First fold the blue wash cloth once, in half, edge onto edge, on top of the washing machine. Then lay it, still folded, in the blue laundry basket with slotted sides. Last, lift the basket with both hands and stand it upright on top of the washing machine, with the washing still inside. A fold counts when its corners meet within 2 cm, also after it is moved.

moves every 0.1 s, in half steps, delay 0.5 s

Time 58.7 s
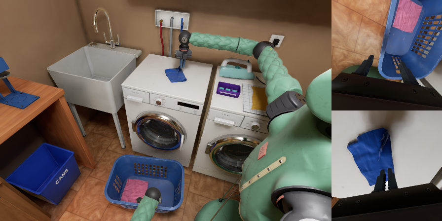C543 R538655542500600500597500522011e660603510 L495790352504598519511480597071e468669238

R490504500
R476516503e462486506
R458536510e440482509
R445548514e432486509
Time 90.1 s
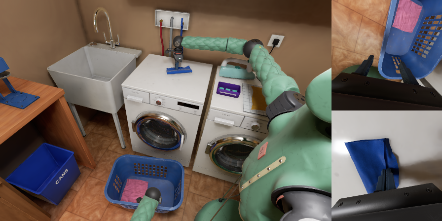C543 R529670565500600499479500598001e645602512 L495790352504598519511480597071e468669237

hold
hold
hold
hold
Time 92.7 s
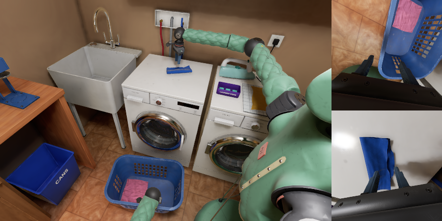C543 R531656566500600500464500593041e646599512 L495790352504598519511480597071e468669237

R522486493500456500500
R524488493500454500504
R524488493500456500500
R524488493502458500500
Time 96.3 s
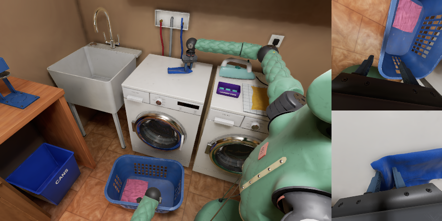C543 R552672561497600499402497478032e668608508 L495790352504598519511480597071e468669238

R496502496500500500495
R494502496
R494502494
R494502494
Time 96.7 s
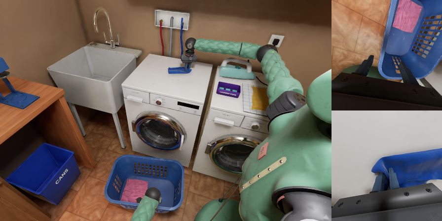C543 R551672561498600499402498478013e667608508 L495790352504598519511480597071e468669238

R496502496
hold
hold
hold
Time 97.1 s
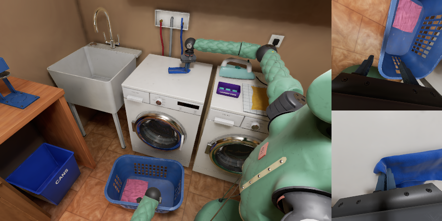C543 R549672561497600499402497479003e666608509 L495790352504598519511480597071e468669238

R498490496
R496474496500500498500
R490446496e476482503
R486420493500500498500e474476505
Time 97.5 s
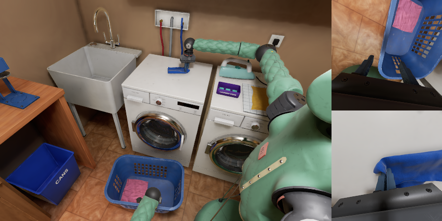C543 R548672561498600499402497479003e665608509 L495790352504598519511480597071e468669238

R478404491502500498500e462476508
R470404489e456474508
R462408488500500498500e444468509
R456410488e438466509
R452412488e436462507
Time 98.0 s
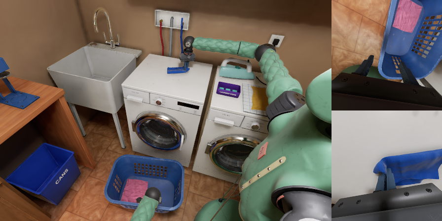C543 R547667560498600499402498478003e664606509 L495790352504598519511480597071e468669237

R453412486
R455414486
R460426488
R470446491
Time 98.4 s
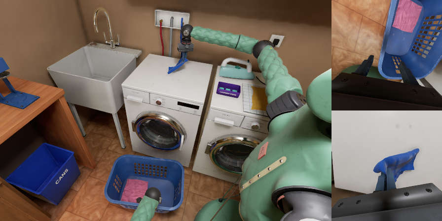C543 R541647559500600500402500479003e658601510 L495790352504598519511480597071e468669237

R482464491
R494484496
hold
hold
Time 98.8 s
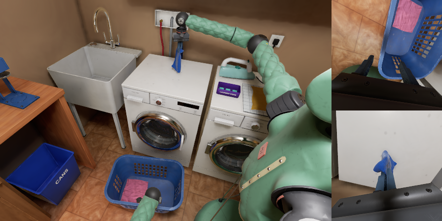C543 R530628557500600500402500478003e647594511 L495790352504598519511480597071e468669237

hold
R500494496
hold
hold
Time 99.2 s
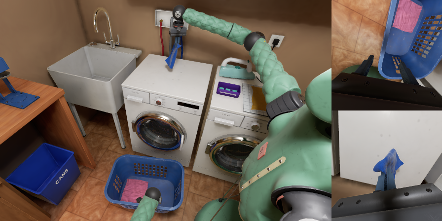C543 R525621555500600500402500478003e642590511 L495790352504598519511480597071e468669237

hold
hold
hold
hold
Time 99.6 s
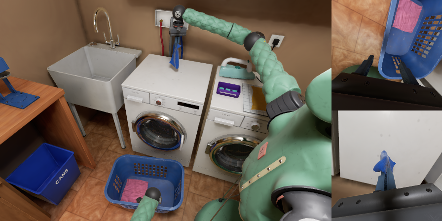C543 R525621555500600500402500478003e642590511 L495790352504598519511480597071e468669237

hold
hold
hold
hold
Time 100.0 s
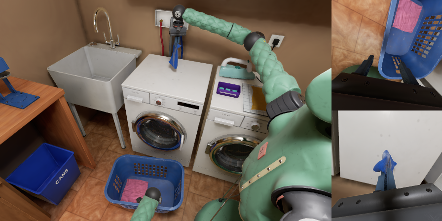C543 R525621555500600500402500478003e642590511 L495790352504598519511480597071e468669237

hold
hold
hold
hold
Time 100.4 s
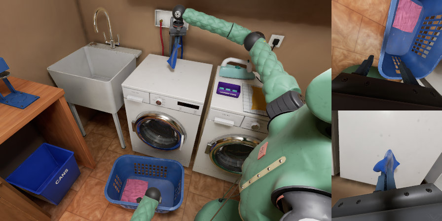C543 R525621555500600500402500478003e642590511 L495790352504598519511480597071e468669237

hold
hold
hold
hold
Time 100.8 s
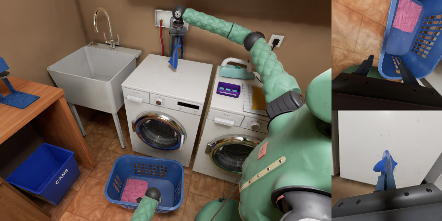C543 R525621555500600500402500478003e642590511 L495790352504598519511480597071e468669237

hold
hold
hold
hold
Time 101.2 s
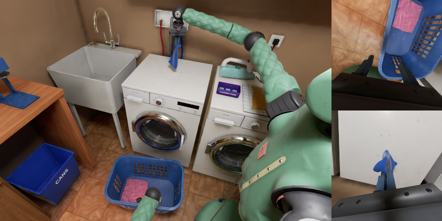C543 R525621555500600500402500478003e642590511 L495790352504598519511480597071e468669237

hold
hold
hold
hold
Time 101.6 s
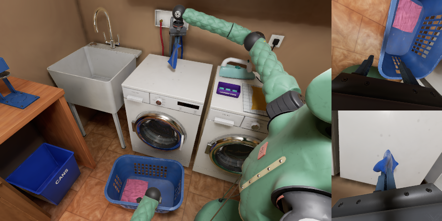C543 R525621555500600500402500478003e642590511 L495790352504598519511480597071e468669237

hold
hold
hold
hold
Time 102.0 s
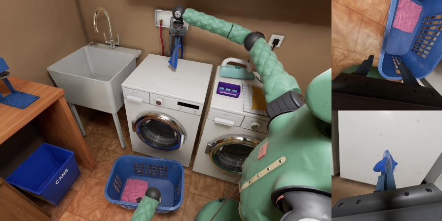C543 R525621555500600500402500478003e642590511 L495790352504598519511480597071e468669237

hold
hold
hold
hold
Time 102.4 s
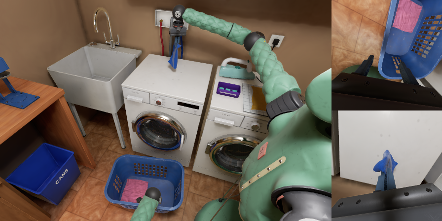C543 R525621555500600500402500478003e642590511 L495790352504598519511480597071e468669237

R499494486
R495490474
R488484451500502500500
R479478429500504500500e482486499
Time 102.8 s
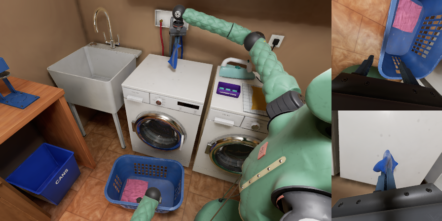C543 R525621555500600500402500478003e642590511 L495790352504598519511480597071e468669237

R470478409500506500500e476482499
R461480390500506500500e470482499
R457490384500506498500
R451494378500508498500
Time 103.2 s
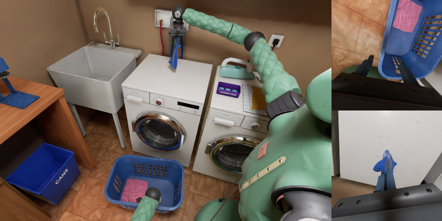C543 R525620553500600500402500478003e642590511 L495790352504598519511480597071e468669237

R451502382500508500500e450484498
R449508380500508502500e448478496
R447514380500506500500
R445520381500506500500
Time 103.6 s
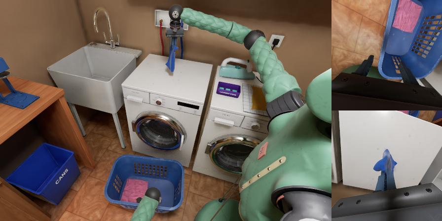C543 R518617535500600500402500482003e640588511 L495790352504598519511480597071e468669237

R445530385500508500500e426488493
R447534392498508500500e424488491
R447538392500506500500e420490488
R445544391500506502500e413490484
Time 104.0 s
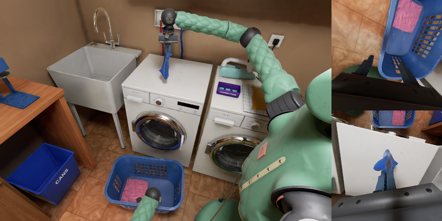C543 R507617509500600501401500488003e632584510 L495790352504598519511480597071e468669238

R447548396500508502500e411496482
R447556396500508500500e405502480
R448562400500506500500e403506476
R448564404500506500500e405510474
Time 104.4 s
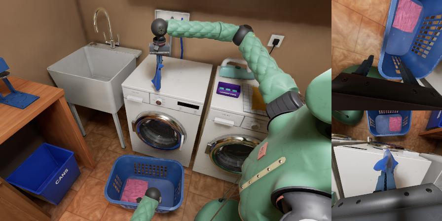C543 R495624484501600501400501493003e618581509 L495790352504598519511480597071e468669238

R450570406500506502500e403514470
R452574410500506502500e403520468
R454578414500506502500e405528466
R456584416500506500500e404534462
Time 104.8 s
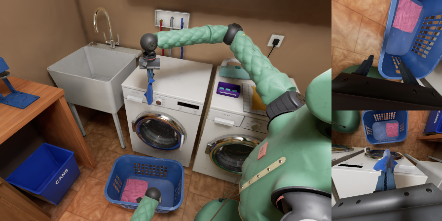C543 R483636461501600502400501498003e601579505 L495790352504598519511480597071e468669238

R458592420500506500500e404540458
R459592426500506502500e412544458
R465596430500504502500e418550458
R467602436502504502500e418556454
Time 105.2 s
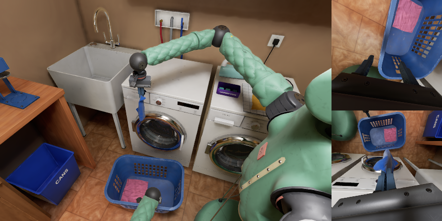C543 R471652441500600502400500502003e582581499 L495790352504598519511480597071e468669238

R471604441502504502500e424562455
R474608445500504500500e430570455
R478608453500504500500e440568457
R482606461500504502500e446566458
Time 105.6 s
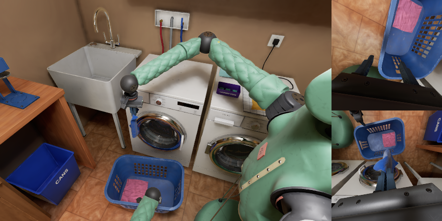C543 R461672424501600502400501506003e564588491 L495790352504598519511480597071e468669238

R487592467e457560466
R493572476e467554471
R497550486e477540479 Le502504506
R500530492
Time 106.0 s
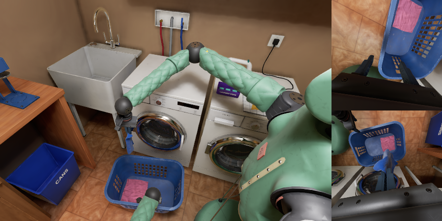C543 R454696410501600503400501509003e548599482 L495790352504598519511480597071e468669238

R500510498
hold
hold
hold
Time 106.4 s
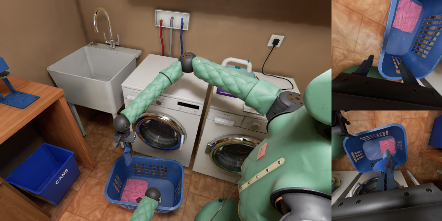C543 R451717403500600503401500511003e540610476 L495790352504598519511480597071e468669237

hold
hold
R502498502 L502498502
R502498504
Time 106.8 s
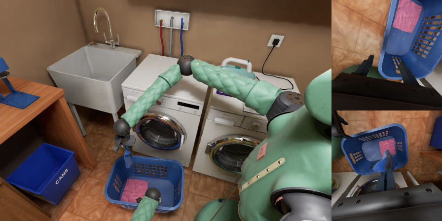C543 R451722402500600503401500510003e539613475 L495790352504598519511480597071e469669237

hold
hold
hold
hold
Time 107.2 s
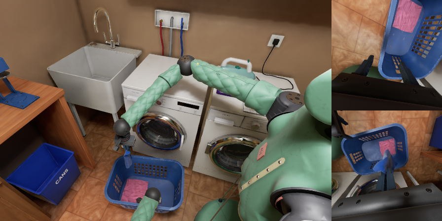C543 R451722402500600503401500510003e539613475 L495790352504598519511480597071e469669237

hold
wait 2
R502512500
R502530500
R502558500500502500500
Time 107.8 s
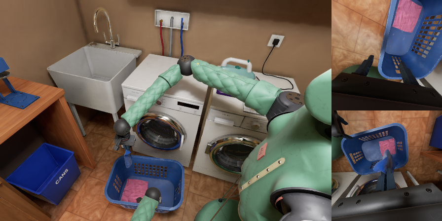C543 R451722402500600503401500511003e539613475 L495790352504598519511480597071e469669238

R502580498e485556479
R502596498e481560473
R502602500e483568471
R502604502e485574469
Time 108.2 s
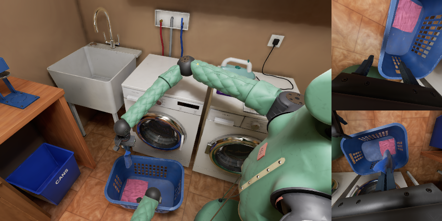C543 R451724403500600503401500511003e539614475 L495790352504598519511480597071e469669238

R502602500e484572465
R502602500
R502604500
R502602500e492578460
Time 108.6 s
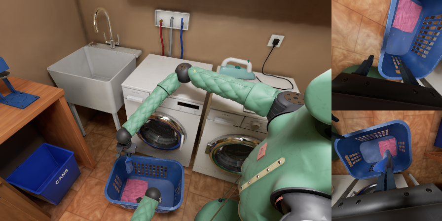C543 R451743402501600503401500511003e536624471 L495790352504598519511480597071e469669238

R502604500e490578454
R500602498e490578450
R502602500e494582448
R502600500e499584444
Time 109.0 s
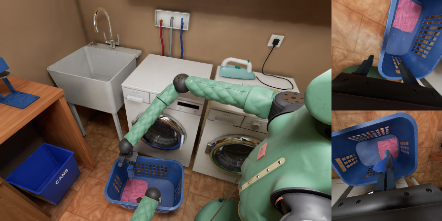C543 R451766402501600503401501511003e534638466 L495790352504598519511480597071e469669238

R502604500e501586438
R502602500e501586432
R502604500e503590426
R504600502e508590420
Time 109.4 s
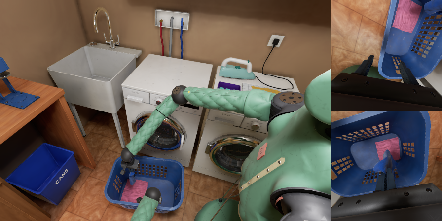C543 R451790402501600502401500511003e533653457 L495790352504598519511480597071e469669238

R508598498e512588416
R520588497e517580425
R534580496e523572437
R544572496e524562449
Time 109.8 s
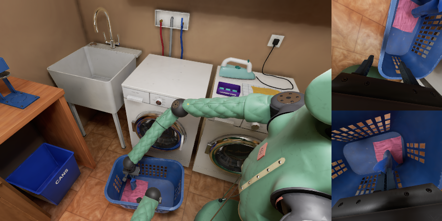C543 R451813402501600502401501511003e533670446 L495790352504598519511480597071e469669238

R548566494
R552564496
R556562495
R560560491
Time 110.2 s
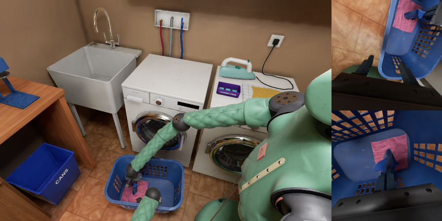C543 R454835402501600503401501511003e535686432 L495790352504598520511480597071e469669238

R558556493
R558552493e528542465
R560550493e525538469
R560544493e527534475
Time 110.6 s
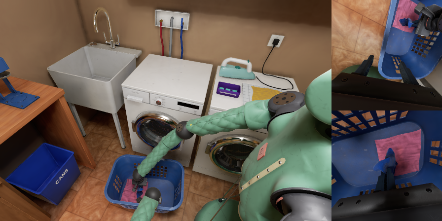C543 R464851401501600503401500511003e541697425 L495790352504598520511480597071e469669238

R560540493
R560534495
R562532493500500500500
R560532495
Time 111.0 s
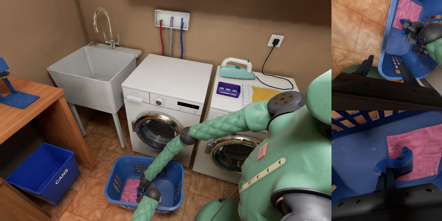C543 R479865399500600503401500511003e549707420 L495790352504598520511480597071e469669238

R558532493
R546524494
R534514496
R518504499
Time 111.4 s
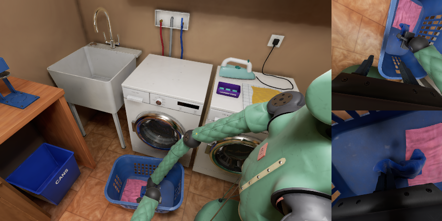C543 R490873398500600503401500511003e553711419 L495790352504598520511480597071e469669238

R506498500
hold
hold
hold
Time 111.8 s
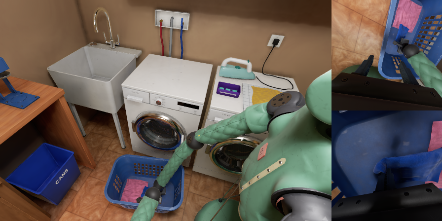C543 R501880397500600503401500511003e559715419 L495790352504598520511480597071e469669238

R502496500500500500513
R506496500500500500529
R510496498e498500496
R514494499500500500524
R516492497
R518492497e516504511
